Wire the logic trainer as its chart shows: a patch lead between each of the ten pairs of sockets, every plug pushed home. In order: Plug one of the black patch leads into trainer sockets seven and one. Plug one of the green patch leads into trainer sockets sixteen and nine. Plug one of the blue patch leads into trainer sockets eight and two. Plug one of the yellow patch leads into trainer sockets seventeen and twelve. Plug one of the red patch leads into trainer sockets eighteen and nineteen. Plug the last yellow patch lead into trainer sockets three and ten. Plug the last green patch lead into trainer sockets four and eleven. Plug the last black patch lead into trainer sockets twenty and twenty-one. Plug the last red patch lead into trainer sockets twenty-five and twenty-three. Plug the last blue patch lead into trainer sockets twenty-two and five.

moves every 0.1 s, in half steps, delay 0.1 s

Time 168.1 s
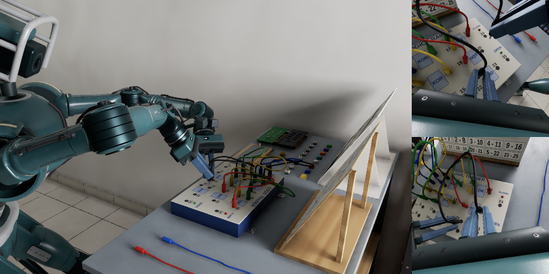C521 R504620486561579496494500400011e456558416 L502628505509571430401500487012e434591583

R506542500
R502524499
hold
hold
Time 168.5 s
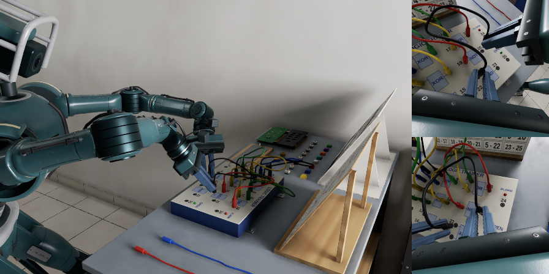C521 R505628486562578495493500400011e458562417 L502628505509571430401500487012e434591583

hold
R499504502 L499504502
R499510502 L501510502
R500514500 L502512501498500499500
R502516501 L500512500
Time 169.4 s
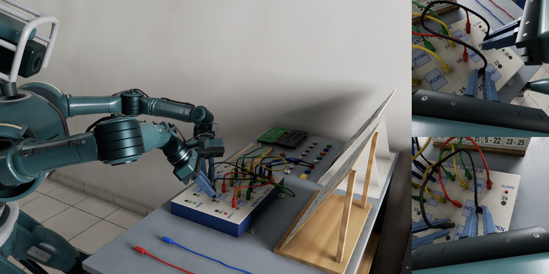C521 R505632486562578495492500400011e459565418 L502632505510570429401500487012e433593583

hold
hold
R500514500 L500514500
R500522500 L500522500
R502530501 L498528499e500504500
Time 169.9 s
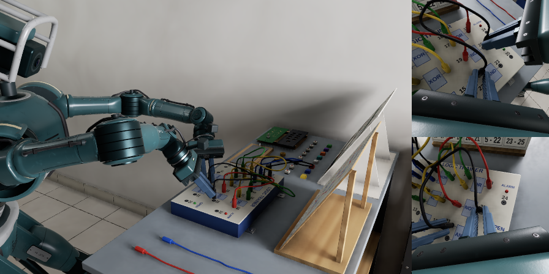C521 R505633486563578495492500400011e459565418 L502633505510570429401501487012e433594583

R502534501499500502500e506510510 L498534499
R502534501 L498534499
hold
L498526499
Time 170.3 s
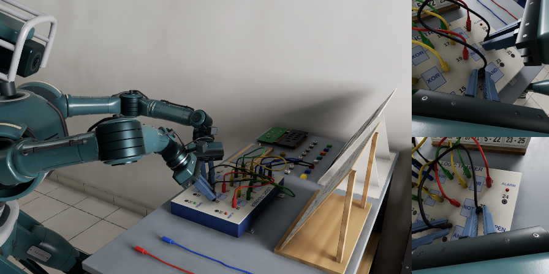C521 R505635486564577495492500400011e460566419 L502635505511568428401502486012e433594583

hold
R502524501 L498524499
R500514500 L498516499
R500504500 L498506499
R500500500500500506500 L498500499
R500496500 L498496499
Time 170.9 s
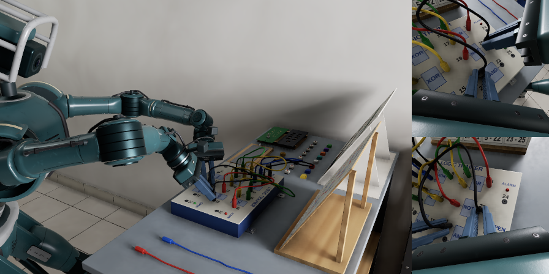C521 R505635486563578495492500400011e460566419 L502635505510569429401501487012e433594583

R500494500
hold
hold
R499494502500500500511 L498496501500500500511
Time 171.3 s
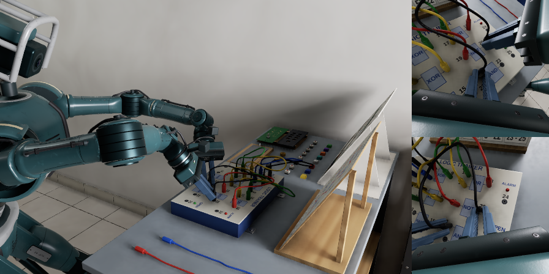C521 R505635486561579495492500400011e460566419 L502635505510570429401500487012e433594583

hold
hold
R499504498500500500500
R492494498 L500494506
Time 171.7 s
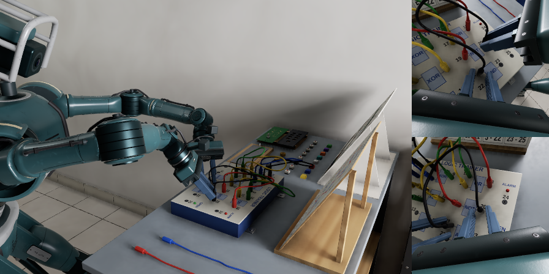C521 R505634486561579495492500400022e459565419 L502634505510570429401500487023e433593583

R478476498499500502500 L495480517
R460456494500502506500 L488462530500502500500
R444444484503506513500e477464476 L480448536502504501500
R439440472503508521500 L466440528504506501500
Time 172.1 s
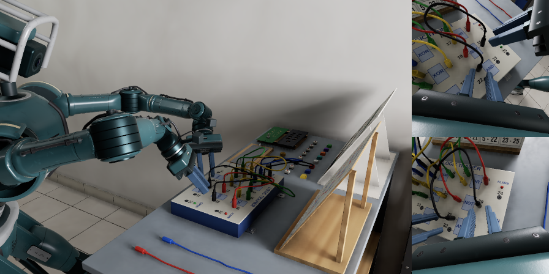C521 R499627485559581495491500400022e458562417 L500628510509570430401500488023e432591586

R438444461505512530500 L448436516504508501500
R444456452505514536500 L435442496504512501500e480460530
R451466450505512536500 L428454475506514502500
R459474450507512535500 L430470461506514502500
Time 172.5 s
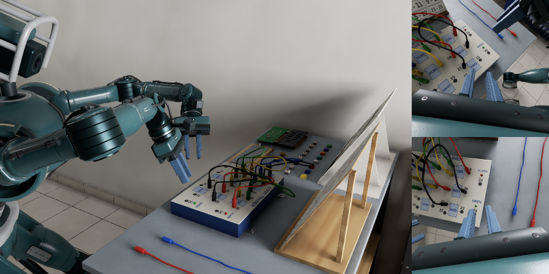C521 R486616476539592493482500402022e451557407 L488615511504573431400500495023e428583594

R464482449507514535500 L433482456506514500500
R468490448507514535500 L446498459506514500500
R472498447509514535500e476516457 L462514470504512501500
R476508448512514534500 L478518482504508501500
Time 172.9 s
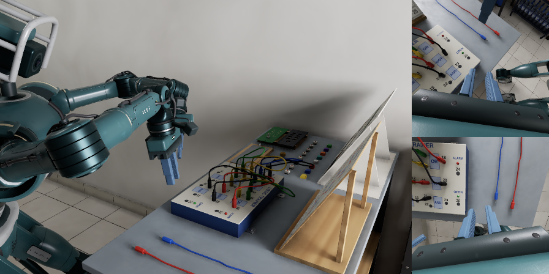C521 R478612464513599497472500404022e446559397 L475612503497576435400501505023e427579594

R476514448512514534500 L490510491502504501500
R474524448510512534500
R476532448512512532500
R476540450512514532500
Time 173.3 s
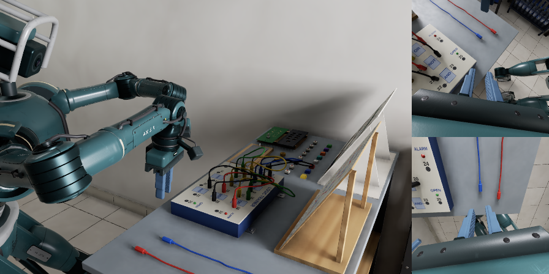C521 R472616453487599506463500407022e441566387 L473614501495577436400500508023e428580593

R473546452514514533500
R474550456515512531500
R477552461515512531500
R481550470517514529500
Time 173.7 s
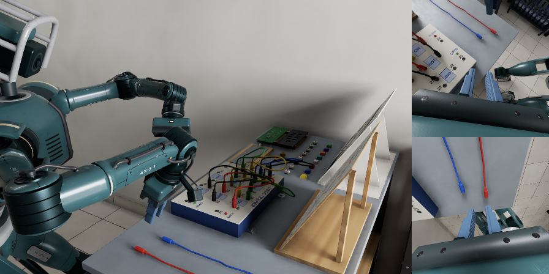C521 R467626443465592519453500412022e435575379 L473614501495577436400500508023e428580593

R489546480517514529500
R494532490511508521500
R499514498506504510500
hold
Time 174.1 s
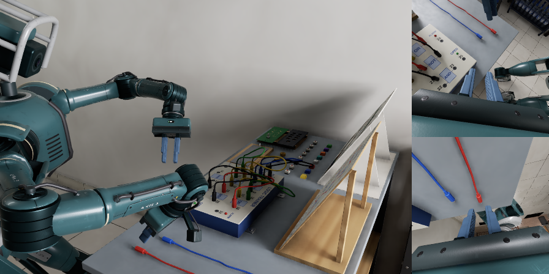C521 R465634439450581532446500416022e432581376 L473614501495577436400500508023e428580593

hold
hold
R490512508508498510500
R478528515515498522500
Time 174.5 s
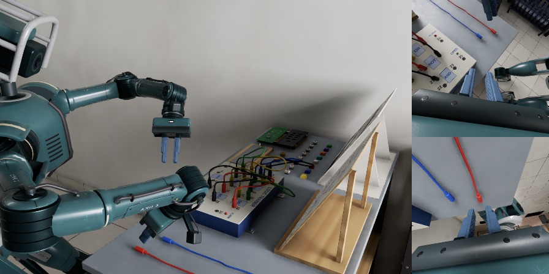C521 R464634440450580533446500416022e432581376 L473614501495577436400500508023e428580593

R475540516518498527500e519512513
R478544515516498527500
R485542511510500517500
R493538504506500508500
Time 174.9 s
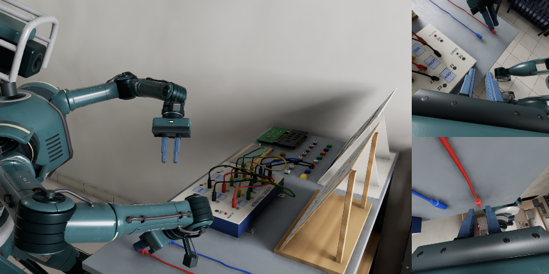C521 R459643443435564541447500415022e436584379 L473614501495577436400500508023e428580593

R498522501503500503500
hold
hold
R500506500498500499477
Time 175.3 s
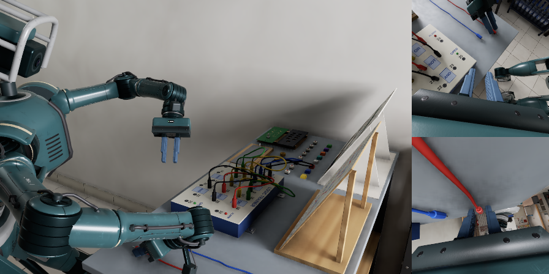C521 R459646443433561542447500415023e438586380 L473614501495577436400500508023e428580593

hold
hold
L502500501
R501502504
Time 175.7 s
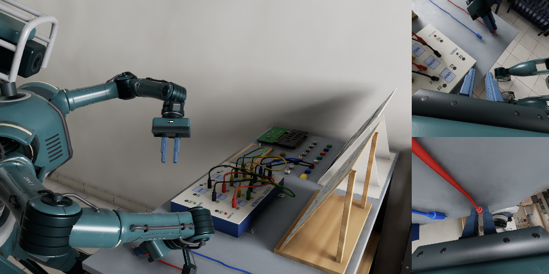C521 R459646443433561542447499415011e438586380 L473614501495577436400500508023e428580593

R501480504499500496500
R501456502496500491500
R500440500490500483500
R500436500486500476500
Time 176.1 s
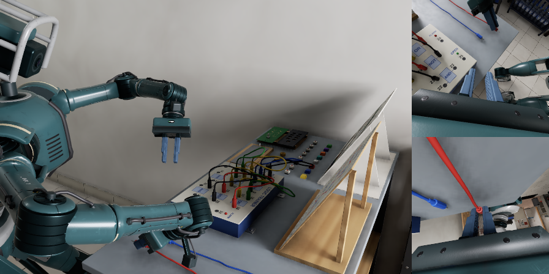C521 R459640443436565540447500415011e436585379 L473614501495577436400500508023e428580593

R500434500483500471500
R500434500481500470500
R500436500479500470500e485472494
R500438500479500470500e485470494
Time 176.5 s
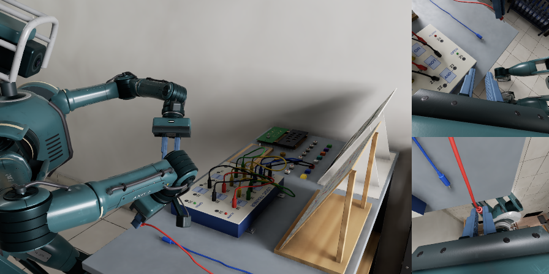C521 R459626443453583530447500415011e431580375 L473614501495577436400500508023e428580593

R502440499481500470500
R510440494481500468500
R525430484481500470500
R540420473481500470500
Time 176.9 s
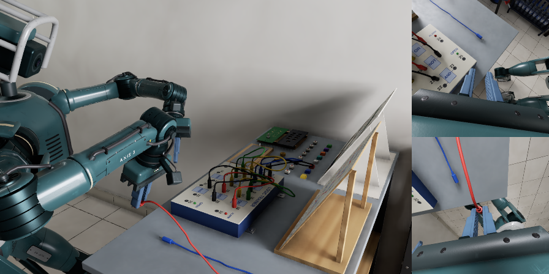C521 R460612442475595516447500415011e428574375 L473614501495577436400500508023e428580593

R558424461481500470500
R570434452481498470500
R578456448481498470500e504478509
R582476445479498470500e502484507
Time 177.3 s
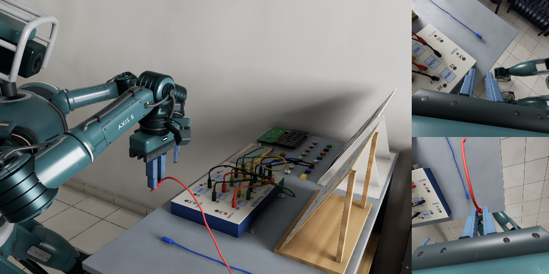C521 R474596433497600502448500415011e430568377 L473614501495577436400500508023e428580593

R583484441479496468500e499492502
R583482441480494466500
R582478441480492466500
R581474442481492468500
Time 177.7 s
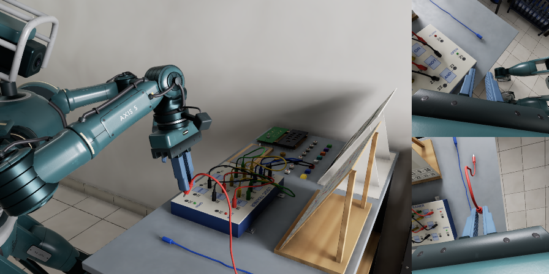C521 R492592421522597488451500413011e430565378 L473614501495577436400500508023e428580593

R583472443483494471500
R581472442486492474500
R569466448490492481500
R555458456494492490500
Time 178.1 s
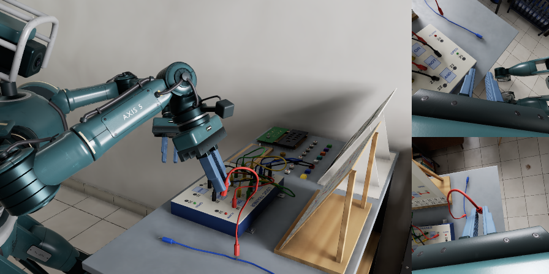C521 R510585408542589480456500410011e431566379 L473614501495577436400500508023e428580593

R538446473497492495500e510472519
R523436483499492498500
R509440490500492500500
R502450494500494500500
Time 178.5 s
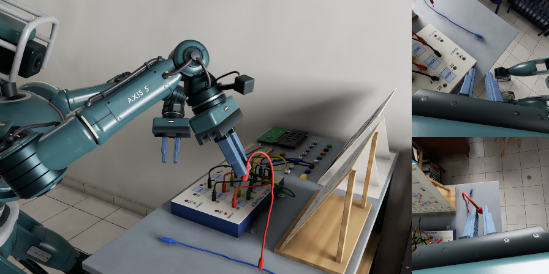C521 R517572403546587481461500408011e433561382 L473614501495577436400500508023e428580593

R498442499500494500500
R497426505500492500500
R493424513500492500500
R489436520500494500500
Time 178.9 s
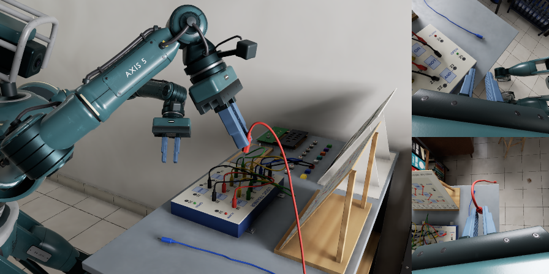C521 R517558403546587484466500406011e435555387 L473614501495577436400500508023e428580593

R487460528498494499500e496474515
R483482535498492499500
R478494544500492500500
R476498554502494501500
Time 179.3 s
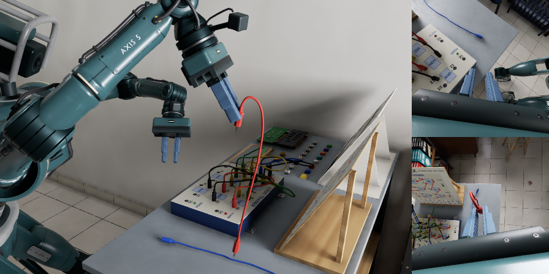C521 R513550410547587485472499404011e435549391 L473614501495577436400500508023e428580593

R471500563502494501500
R467500570500492500500
R465500578500492500500e497488510
R461500585500492500500e500482515
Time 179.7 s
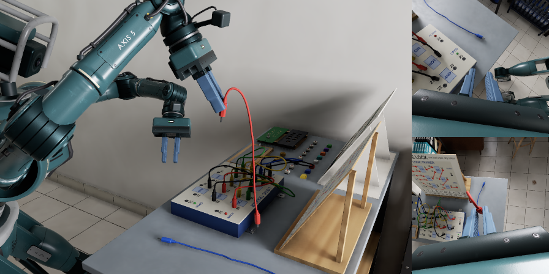C521 R506550424548587488477500403011e435549391 L473614501495577436400500508023e428580593

R458498590500492500500e501480519
R458500592502492501500e496470524
R459500593502494501500e496468530
R460498591502494501500e504472534
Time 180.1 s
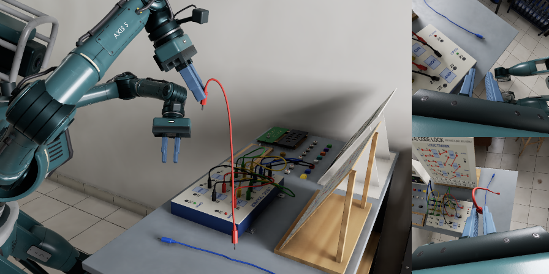C521 R497550444549587491482500402011e434543395 L473614501495577436400500508023e428580593

R460498591500492500500e507474537
R458498590500492500500e506474541
R459500586500492500500e505476543
R462500581502492501500e505478545
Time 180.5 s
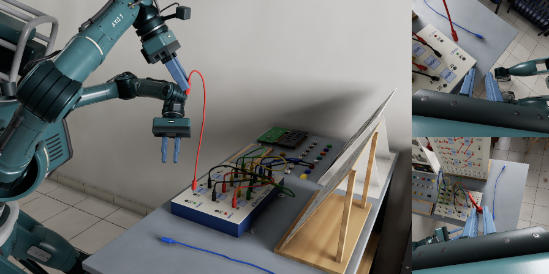C521 R488550464549587493487500401011e435537404 L473614501495577436400500508023e428580593

R468500574502494501500
R470500567500496500500
R475502558500496500500
R479504548
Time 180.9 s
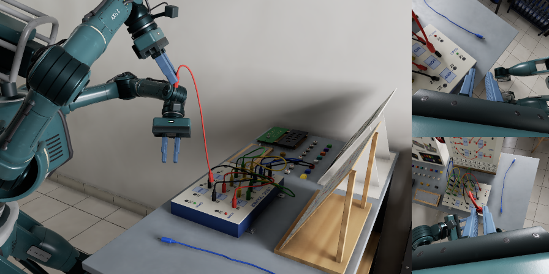C521 R480550480549587495491500400011e436533414 L473614501495577436400500508023e428580593

R483516541
R485528535
R490534524e502500507
R492534516
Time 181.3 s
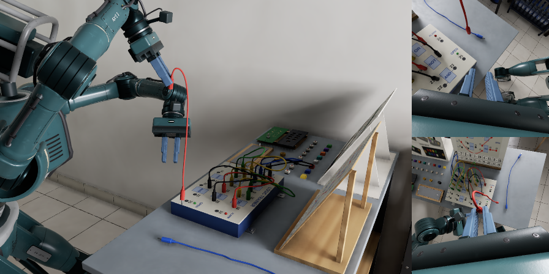C521 R477555488549587496492500400011e438531420 L473614501495577436400500508023e428580593

R496528509
R499524504
R500516500
R501508498
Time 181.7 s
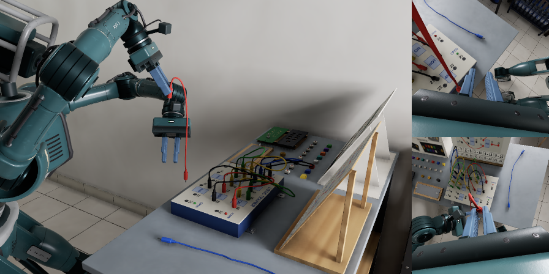C521 R476561490549587496492500400011e439532420 L473614501495577436400500508023e428580593

hold
hold
hold
hold
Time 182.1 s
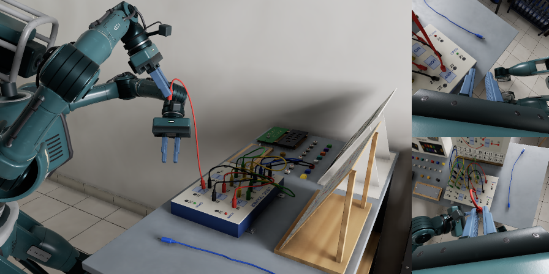C521 R476561490549587496492500400011e439533420 L473614501495577436400500508023e428580593

hold
hold
hold
hold
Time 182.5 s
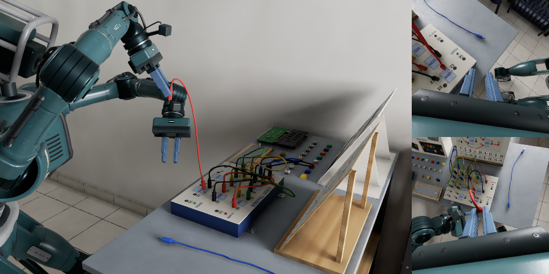C521 R476561490549587496492500400011e439533420 L473614501495577436400500508023e428580593

hold
hold
hold
L524504504500506500511e507500487
L551508511500510500500
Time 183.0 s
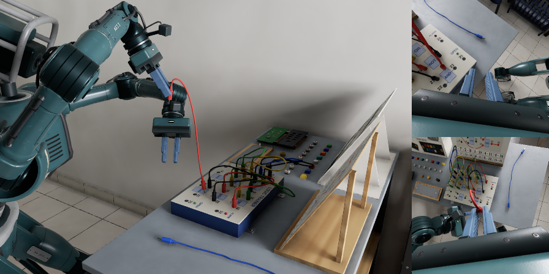C521 R476561490549587496492500400011e439533420 L473614501495577436400500508023e428580593

L571512514500512500500
L581514513500516500500
L577516507500516500500
L568520501500512500500
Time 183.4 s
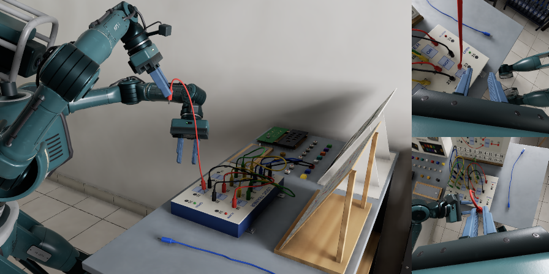C521 R476561490549587496492500400011e439532420 L487616504489576437402500518034e434583582

L552528491502510499500
L522544471
L500554461e506522477
L493554471500500500500e502520492
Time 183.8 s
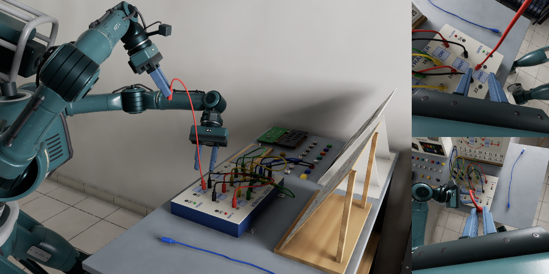C521 R476561490549587496492500400011e439532420 L498622501484577438403500525034e439586566

L496542484
L498524493
L499510498
hold
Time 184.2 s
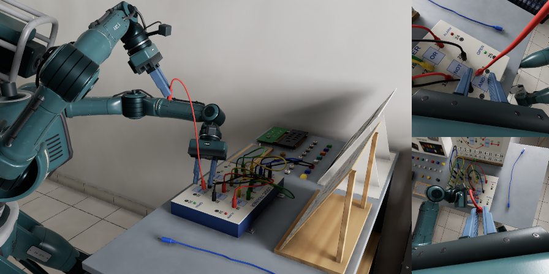C521 R476561490549587496492500400011e439533420 L497630497484576437403501525034e439589565

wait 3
L500506500502500501467
hold
hold
L498504499499500502500
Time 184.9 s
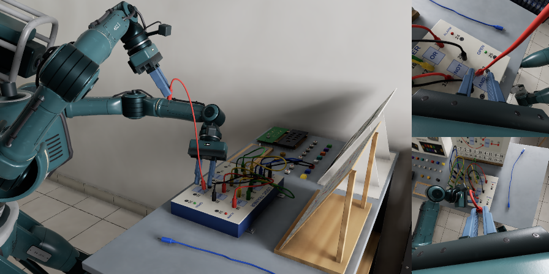C521 R476561490549587496492500400011e439533420 L498630497484577438403501525022e439589564

hold
hold
R500504500 L496502499
R504526499501502498500 L496490499
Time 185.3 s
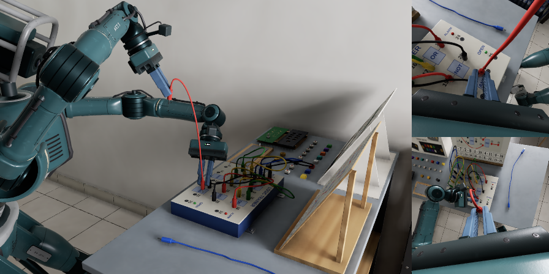C521 R476561490549587496492500400011e439533420 L498630497484576437403501525012e439589564

R509554496501504496500 L496472499
R512578495499508496500e515516489 L496454499
R512592493500510494500e516518494 L494444498500498500500
R512600493500510494500e521524497 L479456493496496501500
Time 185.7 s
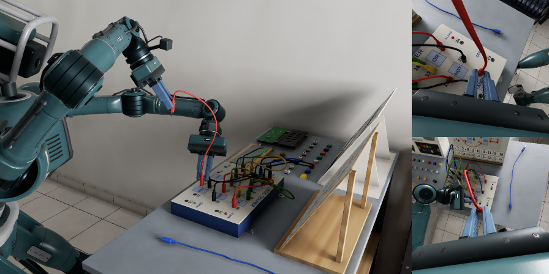C521 R478572489551586494488500401011e441535418 L497625497484577438403500525012e439587564

R514602493500510494500e524526504 L468480488494494500500
R516602494498512493500e526526511 L474514489494496500500
R516602494498512493500e528528518 L487540495
R516602494498510493500e530530520 L496542499
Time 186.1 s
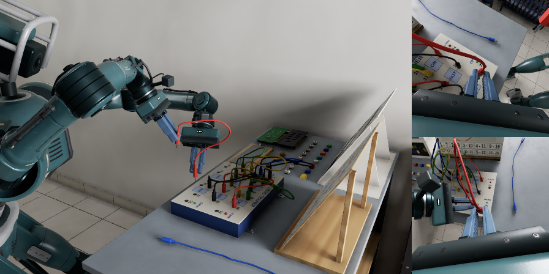C521 R481595487555583489480500402011e446541419 L492621495486575435402501522012e438586572

R516600494500510494500e531532525 L498530499
R514594495500508494500e528534526 L500514500
R512586495499506496500e526534525
R509570496499504496500
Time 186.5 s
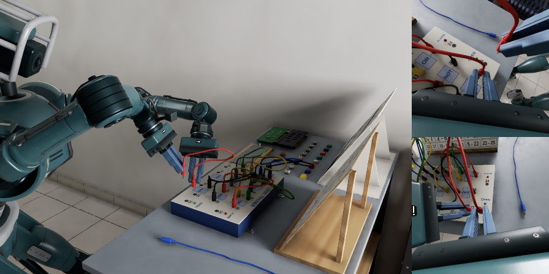C521 R484617486558580483473500404011e453548424 L491627494485574434402500522012e438589573

R504550499499504498500
R502526501500502500500
R501508498
hold
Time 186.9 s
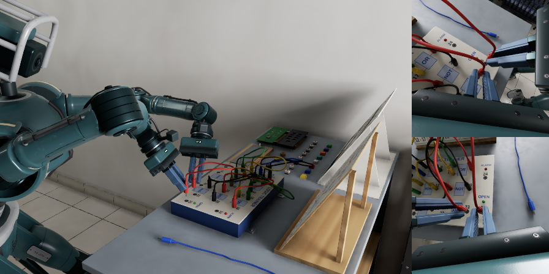C521 R485628486559578481470500405011e457553428 L491627495485574435402500522012e438589572

hold
hold
R502504501 L501506502
R502508501 L505512505
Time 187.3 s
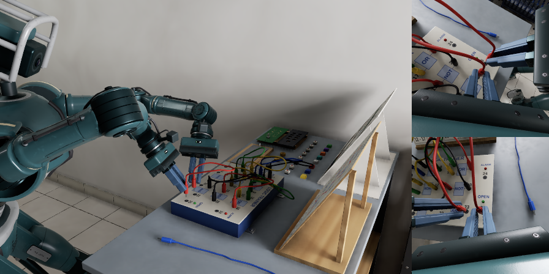C521 R485628485559578481470500405011e457553427 L491627495485574435402500522012e438589572

R502510501 L503514503
R500512500 L502514501
R500514500 L500516500
R500516500 L500516500
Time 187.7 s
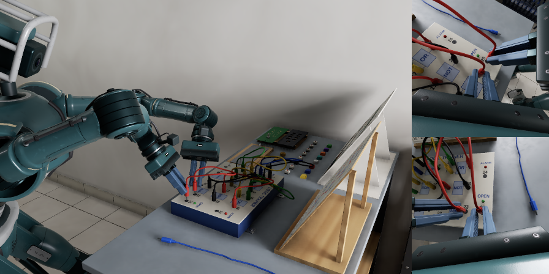C521 R486631485559578481470500405011e457554428 L492631495485574435402500522012e438591572

R500512500
L500506500
hold
hold
R500510500500500500500 L500514500
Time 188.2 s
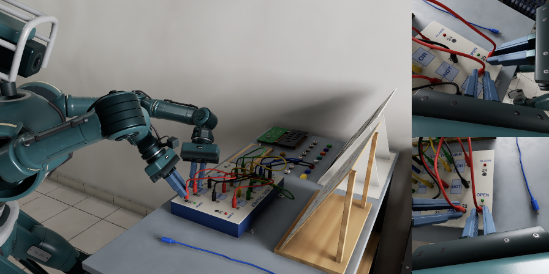C521 R486633485559578481470500405011e458556428 L492632495486574434402501522012e437592572

R502518501 L500522500
R502526501 L500528500
R502532501500498500500 L500534500
R502526501 L500532500501500502500
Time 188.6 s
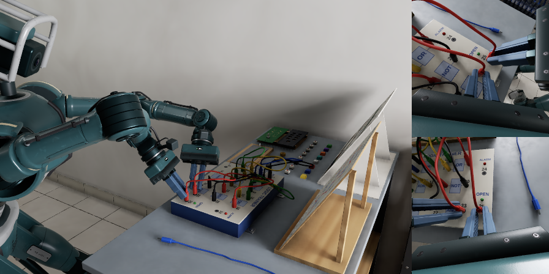C521 R485634485560577481470500405011e459557429 L492633495486573434402501522012e437593572

hold
hold
R499514502502500507500e498498499 L500516500506500502500
R499504502502500509500 L500506500508500502500
